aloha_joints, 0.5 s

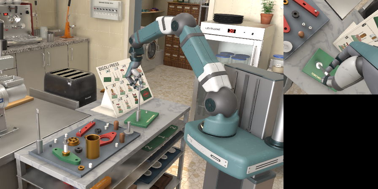R joints 86 38 76 66 -29, 93 -541 207, -33 51 -80, 43 -67 -60, 4, tips 14 33 124, 16 58 125, 7 45 63. Torso joints 708. Base. Camera 809 715 670, -48 -82 -33, -87 49 6
[1.505, 0.670, 1.326, 1.148, -0.505, 0.04, 0.014, 0.033, 0.124, 0.016, 0.058, 0.125, 0.007, 0.045, 0.063, 0.708, 0.000, 0.000, 0.000]

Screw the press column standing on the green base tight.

[1.575, 0.614, 1.421, 1.105, 0.576, 0.00, 0.018, 0.048, 0.119, 0.018, 0.045, 0.120, 0.007, 0.045, 0.063, 0.708, 0.000, 0.000, 0.000]
